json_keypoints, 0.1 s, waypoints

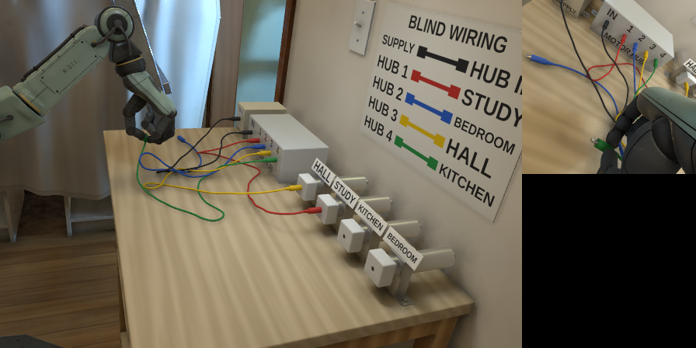R 427 -74 906, -27 8 -96, 77 -58 -26, 0, tips 23 45 128, 24 68 130, 8 54 76, -14 52 67. Base. Camera -58 -919 1315, 65 62 -44, 72 -68 11
{"arm": {"points": [459.1, -83.9, 1021.1, 419.5, -67.9, 908.5, 434.9, -79.6, 903.3], "thumb": [23.0, 45.2, 127.5], "index": [24.5, 68.4, 130.4], "middle": [8.3, 54.2, 75.8], "ring": [-13.6, 52.2, 67.4]}, "base": [0.0, 0.0, 0.000]}

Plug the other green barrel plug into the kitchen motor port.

{"arm": {"points": [450.8, -183.7, 1025.2, 426.8, -156.9, 910.3, 437.7, -173.2, 906.0], "thumb": [24.9, 63.5, 117.1], "index": [28.5, 49.4, 117.8], "middle": [8.3, 53.3, 76.5], "ring": [-13.6, 52.3, 67.4]}}
